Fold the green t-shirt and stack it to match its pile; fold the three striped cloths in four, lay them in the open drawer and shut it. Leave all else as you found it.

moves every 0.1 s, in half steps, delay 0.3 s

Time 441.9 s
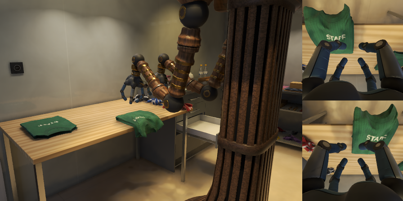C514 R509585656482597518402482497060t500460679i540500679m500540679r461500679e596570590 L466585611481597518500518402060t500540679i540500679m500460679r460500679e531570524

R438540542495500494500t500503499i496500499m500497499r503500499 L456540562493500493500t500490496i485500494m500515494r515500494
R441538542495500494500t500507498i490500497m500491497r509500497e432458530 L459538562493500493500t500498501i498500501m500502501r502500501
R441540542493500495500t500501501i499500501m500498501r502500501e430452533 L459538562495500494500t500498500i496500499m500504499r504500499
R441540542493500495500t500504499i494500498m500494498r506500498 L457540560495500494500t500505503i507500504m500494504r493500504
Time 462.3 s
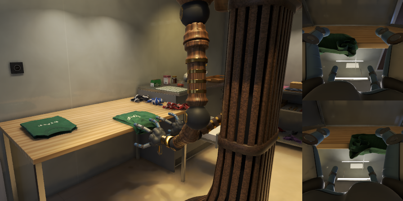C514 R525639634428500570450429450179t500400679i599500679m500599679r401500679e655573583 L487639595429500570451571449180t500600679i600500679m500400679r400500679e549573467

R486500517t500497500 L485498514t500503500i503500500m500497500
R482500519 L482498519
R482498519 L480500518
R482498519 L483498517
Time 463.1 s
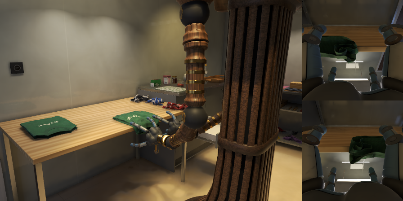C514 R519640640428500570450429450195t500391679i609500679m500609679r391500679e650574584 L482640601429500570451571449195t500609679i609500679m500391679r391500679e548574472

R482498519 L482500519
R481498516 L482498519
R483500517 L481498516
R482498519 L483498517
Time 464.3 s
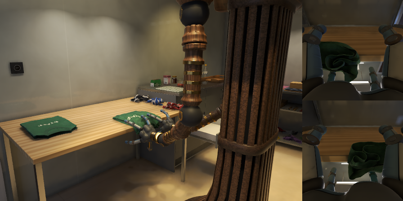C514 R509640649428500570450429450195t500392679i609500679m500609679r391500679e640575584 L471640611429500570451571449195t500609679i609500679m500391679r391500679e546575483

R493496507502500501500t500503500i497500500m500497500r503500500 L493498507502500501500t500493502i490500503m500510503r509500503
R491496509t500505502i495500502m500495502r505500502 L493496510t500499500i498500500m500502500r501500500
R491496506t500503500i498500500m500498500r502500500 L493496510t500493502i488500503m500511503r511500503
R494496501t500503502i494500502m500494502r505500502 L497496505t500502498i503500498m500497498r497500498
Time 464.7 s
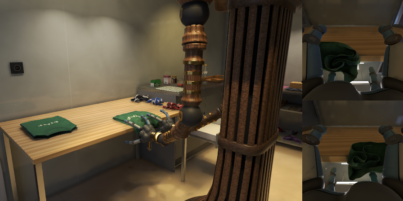C514 R509640650428500570450429449195t500392678i608500679m500608679r392500679e640575584 L471640611429500570451571450195t500608680i608500679m500392679r393500679e545575483

R498496499t500511503i481500504m500481504r518500504 L502496501t500498498i499500498m500501498r501500498
R500496497t500502499i498500499m500498499r502500499 L503496500t500499498
R500496497502500501500t500500498i501500498m500501498r499500498 L503496500t500496500i498500499m500502499r502500499
R500496497t500498498i505500497m500505497r495500497 L502496501t500495500i497500500m500503500r504500500
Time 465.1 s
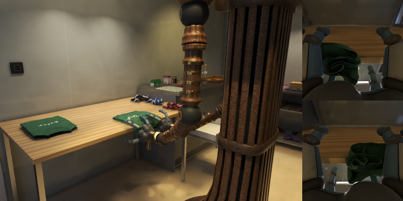C514 R507639651428500570451429449186t500397680i603500680m500603680r397500680e637575584 L469639613429500570450571450185t500603680i601500681m500399681r398500681e545575485

R497496498t500502499i499500498m500499498r500500498 L502496501502500501500t500493501i490500502m500510502r510500502
R497494498t500505499i497500499m500497499r503500499 L502496501t500499500i498500500m500502500r502500500
R500494497t500506500i496500500m500496500r504500500 L502496501t500498500i496500500m500504500r504500500
R500496497t500505500i496500500m500496500r505500500 L503494502i498500499m500502499r502500499
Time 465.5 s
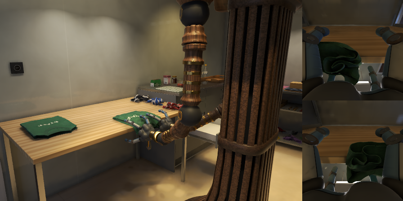C514 R506639651428499570451430449179t500400679i599500679m500599679r401500679e637575584 L470638613429499570450571450179t500599679i600500679m500400679r400500679e545575485

R498496496t500507502i488500502m500488502r512500502 Lt500497499
R498494496t500499500i498500500m500498500r502500500 L503496500t500497500i496500500m500504500r503500500
Rt500501500i496500500m500496500r504500500 L503496500t500496500i496500500m500504500r504500500
R500496497t500500499i499500499r502500499 L503494500t500496500i495500500m500504500r504500500
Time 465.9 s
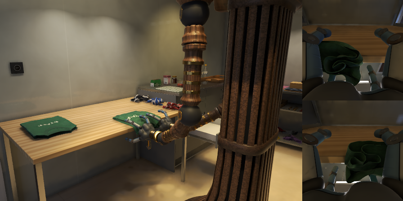C514 R506638651428499570451430449169t500406679i595500679m500595679r405500679e637575584 L470638614429499570450571450171t500596679i594500679m500405679r405500679e545575486

R501496496t500503499i497500499m500497499 Lt500496500i496500500m500504500r504500500
R503494495498500499500t500504500i497500500m500496500r504500500 L504496498498500499500t500497500i496500500m500504500r504500500
Rt500505500i495500500m500496500r504500500 L505496496t500497500i495500500m500504500r504500500
R502496497498500499500t500505500m500496500r504500500 L504496498498500499500t500497500m500504500r504500500
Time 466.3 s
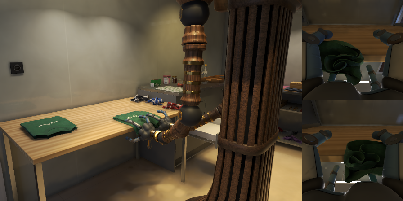C514 R505637650428499570451430449161t500408679i589500679m500589679r411500679e637575583 L470637614429499570450571450162t500592679i590500679m500410679r409500679e545575485

R501494496t500504500i495500500m500495500r504500500 L504494501498500499500t500494500i495500500m500505500r504500500
R502496494498500499500t500503500i496500500m500496500r504500500 L506494499t500496500i495500500m500505500r504500500
R502496494t500503500i495500500m500495500r505500500 L507496497498500499500t500495500i495500500m500505500r504500500
R501494496498500499500t500503500i496500500m500496500r505500500 L504496498t500498500i495500500m500505500r504500500
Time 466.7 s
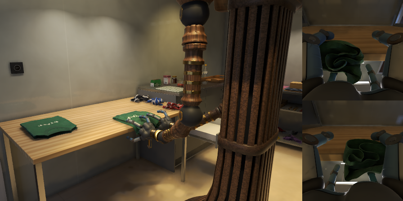C514 R505636649428501570450429450150t500414679i584500679m500584679r416500679e639575583 L471637614429501570451571449153t500587679i584500679m500415679r414500679e546575484

R502494497498500499500t500504500i495500500m500495500r505500500 L504494498498500499500t500495500i495500500m500505500r505500500
R502496497t500504500i496500500m500496500r504500500 L504496498t500497500i496500500m500505500r505500500
R503496495498500499500t500506500i495500500m500495500r505500500 L504496498498500499500t500494500i495500500m500505500r505500500
Rt500504500i496500500m500496500r504500500 L504496498t500497500i496500500m500505500r505500500
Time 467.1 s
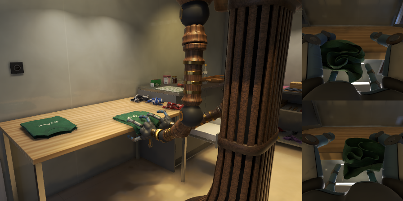C514 R506636648428502570449429451142t500418679i579500679m500579679r421500679e640575583 L472636614429502570452571448142t500582679i579500679m500421679r419500679e546575482

R503496495500500497500t500503500m500496500r504500500 L505494496500500497500t500497500i496500500r505500500
R505496493495500494500t500503500i498500500 L506494495495500494500t500497500i498500500r504500500
R507494490488500489500t500505500i493500500m500494500r506500500 L510496493488500489500t500495500
R508492489488500486500t500511499i484500498m500485498r515500498 L511494491486500488500t500495500i492500500m500508500r507500500
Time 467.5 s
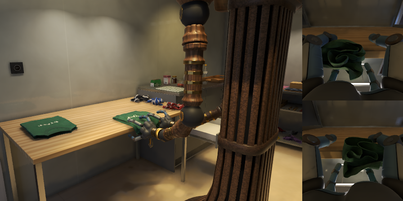C514 R506635648429504570449429451131t500423679i574500679m500574679r426500679e642575583 L472635613429504570452571448131t500577679i574500679m500426679r424500679e546575481

R509494487488500486500t500503500i499500500m500499500r501500500 L513494489488500486500t500499500i499500500m500501500r502500500
R509494487488500489500m500504500 L511494491488500486500t500497500i496500500m500504500r504500500
R508496489488500489500t500499501i506500501m500505501r495500501 L510496493488500489500i501500500m501500500r501500500
R506496492491500491500 L508494496493500493500i495500500m500505500r504500500
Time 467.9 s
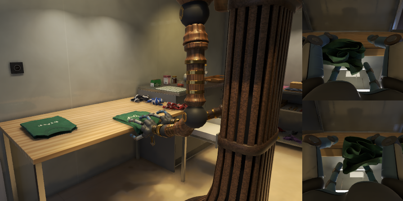C514 R508635646430516569442431457113t500431678i564500678m500564678r436500678e647574582 L474635612429515569458570442122t500572679i570500679m500430679r430500679e549574476

R501494496496500495500t500503500i497500500m500497500r503500500 L505494496496500495500t500493500i488500499m500512499r512500499
R501494498497500498500t500503500i495500500m500495500r505500500 L502496497497500498500t500499500i499500500m500501500r501500500
R502496497497500498500t500510498i485500498m500486498r515500498 L501496498497500498500t500491499i490500498m500510498r511500498
R502496497497500498500t500504500i497500500m500497500r503500500 L503494500498500496500t500498500i502500500m500498500r498500500
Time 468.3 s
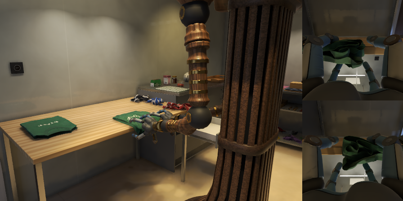C514 R509634644431526568437432462118t500431679i569500679m500569679r431500679e651574580 L476634611431526568464568437117t500570679i567500679m500433679r432500679e553574472

R502494497498500496500t500508499i489500499m500489499r511500499 L503494500498500496500i499500500m500501500r501500500
R501494498498500496500t500500501i502500501m500502501r498500501 L503496500497500498500t500500501i499500501m500501501r501500501
R501496498497500498500t500501501i499500501m500499501r501500501 L503494500497500498500t500497500
R501496498497500498500t500501501 L502494497497500498500i496500500m500504500r504500500
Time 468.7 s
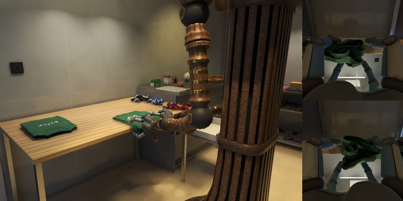C514 R509634643432529567436432464103t500438678i560500678m500560678r440500678e652574580 L477634610432529567466568435104t500563678i561500678m500440678r439500678e554573472

R504494498497500498500t500503500i497500500m500497500r502500500 L502496497497500498500t500488498i485500497m500515497r515500497e510500500
R504494498497500498500t500503499i495500499m500496499r505500499 L501496498498500496500t500496500i497500500m500502500r502500500
R501494498498500496500t500509498i485500497m500486497r515500497 L503494500498500496500t500494499i491500499m500509499r509500499
R501494498498500496500t500504500i497500500m500497500r503500500 L504494498497500498500t500487497i482500495m500518495r518500495
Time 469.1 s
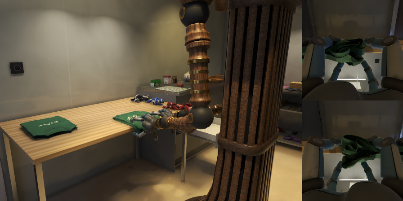C514 R509633643432532566434433466100t500440679i560500679m500559679r441500679e652574579 L477633610432532566467567433099t500561679i559500679m500442679r442500679e554573471

R501496498497500498500t500509499i488500498m500488498r512500498 L502496497497500498500t500499500i499500500m500501500r501500500
R501496498t500499501i504500501m500504501r495500501 L501496498t500502502i507500502m500493502r493500502
Ri504500501m500504501
Lt500503501
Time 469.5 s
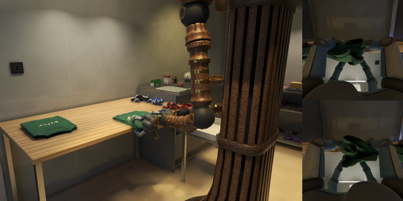C514 R509632643433536565432434467085t500447678i551500678m500551678r450500678e653573579 L478632610433536565469566432071t500548677i543500676m500457676r457500676e556573471

hold
hold
hold
hold
L502498497
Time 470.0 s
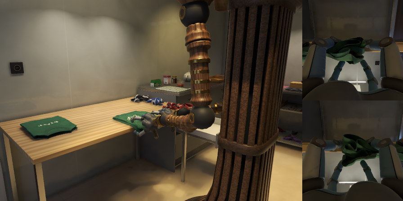C514 R509632643433536565432434467089t500446679i554500679m500554679r446500678e653573579 L478632610433536565469566432089t500555679i554500679m500446679r446500679e555573471

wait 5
R503498500498500496500t500502500i498500500m500498500r501500500 L498498499497500498500t500498500i498500500m500502500r502500500
R502498501495500494500t500505499i493500499m500493499r507500499 L498496499495500494500t500496499i494500499m500506499r506500499
R500496500493500493500t500517495i476500493m500476493r524500493 L500496500493500493500t500485496i479500494m500521494r521500494
R500496500493500493500t500528489i460500483m500460483r540500484 L501496498493500493500t500496500i496500500m500504500r504500500
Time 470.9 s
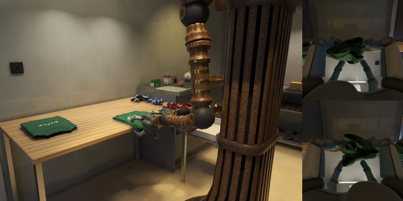C514 R509632643433536565432434467089t500446679i554500679m500554679r446500678e653573579 L478632610433536565469566432089t500555679i554500679m500446679r446500679e556573470

R500496500493500493500t500532486i457500478m500457478r543500479 L500496500493500493500t500498501i499500501m500501501r501500501
R500498500493500493500t500522491i471500486m500472486r528500486 L498498499493500493500t500495500i492500499m500508499r508500499
R500496500492500494500t500508499i491500499m500491499r509500499 L498496499493500493500t500480492i471500488m500529488r529500488
R503496500493500493500t500501503i498501504m502497503r502500503 L498496499492500494500t500475489i464500483m500535483r535500483
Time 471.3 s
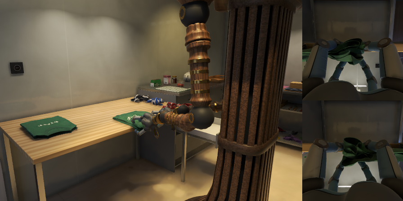C514 R509632643435543563429436470051t500462674i533500673m500533673r467500673e653573579 L477632610435543563472564429065t500544677i541500676m500459676r459500676e555573470

R503498500493500493500t500497504i504501505m502503504r496500505 L500496500493500495500t500474487i464500480m500535480r535500480
R502498501495500494500t500490506i514501508m501513507r486500508 L500496500495500494500t500486495i482500492m500518492r518500492
R500498503495500494500t500486507i520501509m501519509r480500510 L500498497493500493500t500495501i491499499m501509499r506500501
R500496503493500493500t500491506i515501508m500515508r485500508 L500498497493500493500t500498502i494498500m501506500r504500502
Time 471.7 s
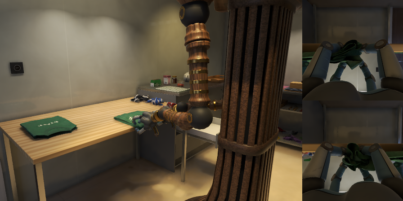C514 R509632643438550561425439474021t500477670i516499668m499517668r484500667e653574580 L477632610438550561476561425031t500529672i522500669m500479669r479500669e553573471

R500496500493500493500t500495503i507500504r493500504 L498496499493500493500t500498501i495498499m501505499r503500501
R500496500493500493500t500504499i494500499m500495499r506500499 L500498500493500493500t500498501i496498500m502504500r502500501
R500496500493500493500t500513494i480500491m500480492r520500492 L500498500493500493500t500499501i498498501m502502501r500500502
R500496500492500494500t500521490i469500484m500469484r530500484 L498496499493500493500t500497500i495498499m502504499r502500501
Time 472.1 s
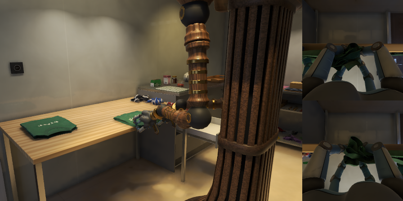C514 R510632644440555558423441476045t500466677i531500676m500531676r469500676e651574581 L477631610440555558478559422018t500522671i516502669m498484669r486500668e552574472

R500496500492500494500t500526486i464500477m500464477r536500477 L498496499493500493500t500495498i492498496m501508497r505500498
R502498501493500493500t500520489i473500482m500472481r527500482 L499498502492500494500t500492497i488498494m501511495r508500496
R503498502494500491500t500516491i476502484m501474482r525500483 L497498500492500494500t500489495i483499491m501516492r513500493
R503500502495500494500m501474483r525500484 L498498499495500494500t500486493i479499488m501520488r517500490
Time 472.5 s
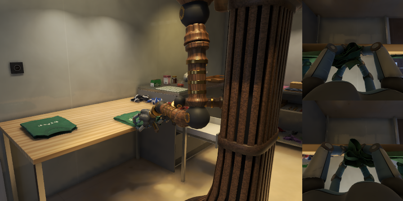C514 R509631644444562555419444480025t500476674i519500672m500520673r481500672e650574581 L477631609444562555482556419020t500523674i518502672m499483672r485500671e551574473

R503500500t500515491i476502484m501473482r526499483 L501500496t500482489i472499481m501527482r524500484
R504500498500502500500t500516490i475502483m501472481r527499482 Lt500481488i471498480m501528480r525500482
R507502497502502501500 L502502494500498503500t500481487i471498479m501529479r526501481
R507502497503500502500t500517489i474502482m501471480r528499481 L503502492t500481487i471498479m501529479r527501481
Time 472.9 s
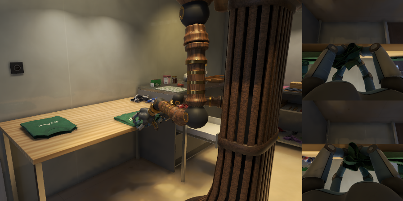C514 R509631644447567551417448482014t500483672i513498669m499516671r485501670e647574582 L477631610447567552484553416015t500519674i516502672m499485672r487500671e550574476

R507502497r528499480 L503502492502500501500t500481487
R507502497502500501500t500518489i473502481m501470479 L503504495503500502500
R507502497502500501500t500518488r529500479 L502504494t500480487m501530478
R507504497503500502500 L503502492500500503500i471498478
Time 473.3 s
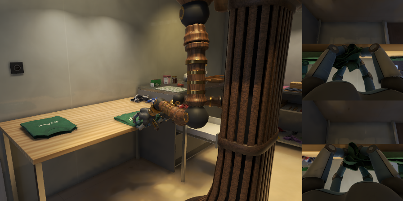C514 R510631643446566552417447482014t500483672i513498670m499516672r485501671e648574582 L477631609446566552485553417013t500518673i514502672m499485672r487499670e550574475

R507504497t500519488i472502480r530500479 L505502493500500503500
R507502497502500501500m502469478 L505504493503500502500i470498478r528501480
R507502497502500501500
R507504497503500502500t500519487i471502479m502468477r531499478 L503502492500500503500
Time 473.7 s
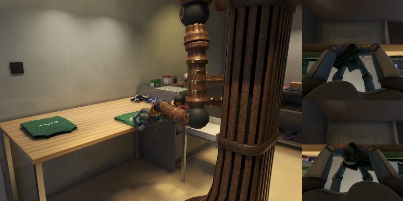C514 R510631643445564553418446481014t500483673i513498671m498516673r485500672e650574581 L477631609445565553484554418013t500517673i514502672m499485672r487499671e551574474

R507504497r531499477 L503502492500500503500m502531478
R507502497502500501500t500520486 L502504494502500501500
L502504494502500501500
Lt500479486m501531477
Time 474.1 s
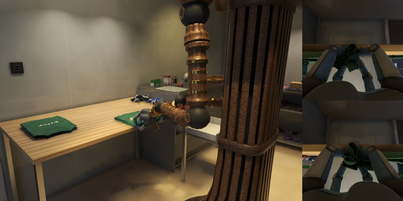C514 R511631642444562554419445480014t500483674i513498672m499516673r485501673e651574581 L478631608444563554482555419013t500517674i514502673m499485672r487499671e551574472

hold
L500502497
Lr529501479
hold
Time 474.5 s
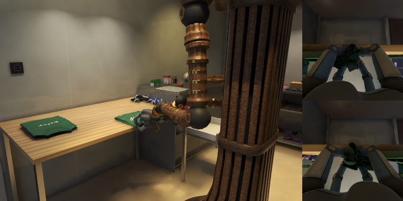C514 R511631642443562555420444479013t500483674i513498672m499516673r485501673e652574581 L479631608444561555482556419013t500518674i514503673m499485673r487499671e552574471

Li469497477
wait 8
R503490500 L498488499
R500476500 L499474502
R497470500 L498468503
R496466502m501468476 L498466503
R491458509498502499500 L494460508497500498500
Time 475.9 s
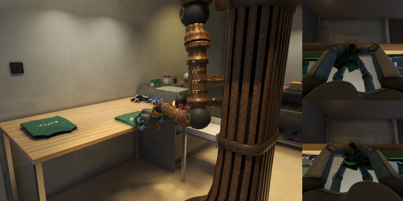C514 R511629642443562555419444479013t500483674i513498672m499516673r485500673e652574581 L479629608444562555482556419012t500517674i514502673m499485673r487499672e552574471

R486452512496502495500 L486454512493500495500
R484450516495500494500 L484450516495500494500
R484450516493500493500 L486448517495500494500
R485448514493500493500 L485450514495500494500
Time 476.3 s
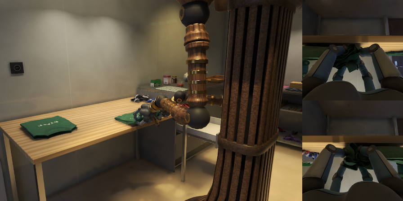C514 R509621643445563554419445481013t500483674i513497672m499516673r485500673e651574581 L477621610445563554483555418012t500518674i514502673m499485673r487499672e551574473

R484450516495500494500 L484450516495500494500
R482456519495500494500 L483454517492500494500
R481460521493500493500 L479458519492500494500
R479462522493500493500 L476462520493500493500
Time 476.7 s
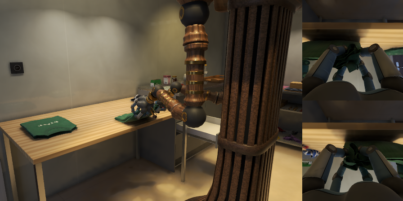C514 R506612646448568551416448483013t500483674i513497672m499516673r485500673e643575582 L474612613448568552485552416012t500518674i514502673m499485673r487499672e549575480

R478462521493500493500 L478462521491500491500
R479462522493502493500 L479462522491500491500
R479462522493502493500 L478462521493498493500
R479462519491500491500 L478462521493498493500
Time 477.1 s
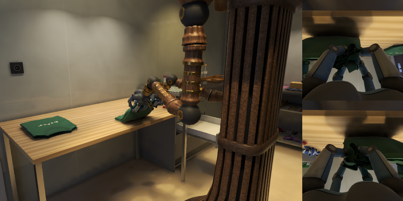C514 R501602651452574547413453485013t500483674i513497672m499515673r485500673e631576582 L469602618452574547488548413012t500518674i514503673m499486673r487499672e546576491

R479460522491500491500 L478462521493500493500
R479460522493500493500 L478462521493500493500
R478462521493500493500 L478462521491500491500
R473470528491500491500 L473468528490500493500m501531477
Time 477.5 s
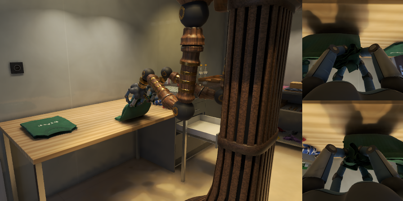C514 R496594656457580542410457488013t500483674i513497672m499515673r485500673e617575584 L464594623457579543491543410012t500518674i514503673m499486673r488499671e541575505

R468476534491502491500 L467476533491500491500
R466478535493502490500e412470516 L464478533490500490500
R466478535491500489500 L464476533490500490500i469497476
R464476533490500490500 L464476533491500491500
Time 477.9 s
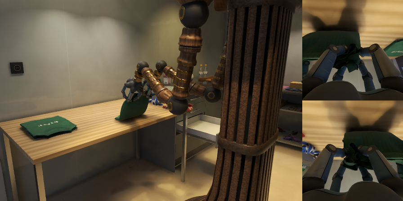C514 R490587662462585537408462491013t500483674i513497672m499515673r485500673e601572587 L458587629462584537493538408012t500518674i514503673m499486673r488499671e535572520

R467476536491500491500 L464476533491500491500
R467476536491500491500 L467476533491500491500
R470478532491500491500 L468478531491500491500e470456567
R483486517 L482486519
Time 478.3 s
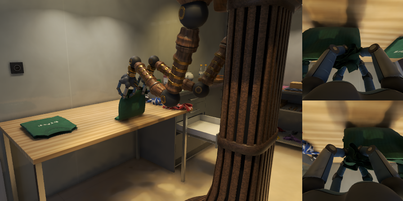C514 R482583670469590531405469494013t500483674i513497672m499515673r485500673e583564592 L450583637469590531496531405012t500518674i514503673m499486673r488500671e528565536

R497494505 L498494503498500499500
L503496495
hold
hold
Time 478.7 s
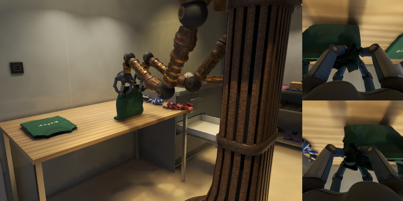C514 R476580675473593526404474495013t500483674i513497672m499515673r485500673e570556598 L444580642474593526498526404012t500518674i514503673m499486673r488500671e522558548

R500496500 L500498500
R500486500e493484500 L500488500e495486504
R503474500e494470501 L501472498e496472502
R504460498e496460502 L502460497e498460503
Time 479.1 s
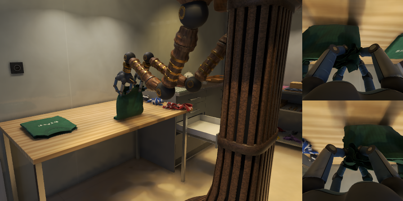C514 R476580675473593526404473495013t500483674i513497672m499515673r485500673e571557597 L444579642473593526497527404012t500518674i514503673m499486673r488500671e522558548

R504450498e494454505 L502450497e495456507
R504448498e491454506 L502448497e494454508
R503454500e492456504 L501454498e495456507
R501460498e495456504 L501460498e497458505
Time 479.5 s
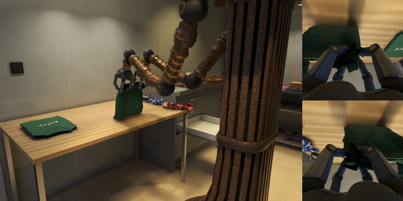C514 R476573675473593526404473495013t500483674i513497672m499515673r485500673e570552597 L444573642473593526497527404012t500518674i514503673m499486673r488500671e521553548

R501460498e495456504 L501460498e498456503
R503456500e495454504 L501458498e497456505
R503458500e495456504 L502458497e497456505
R503460500e495456504 L502460497e498458503
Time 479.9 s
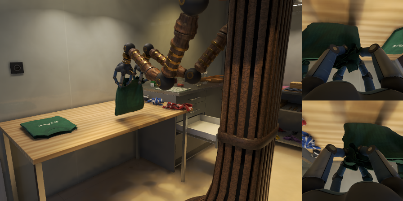C514 R476563675473593526404473495013t500483674i513497672m499515673r485500673e570542597 L444563642473593526497527404012t500518674i514503673m499486673r488500671e521544549

R502458497e495456504 L501458498e495456504
R502458497e495456504 L501458498e495456504
R503460500e497456505 L501460498e497456505
R503468500e498458503 L502466497e499458502
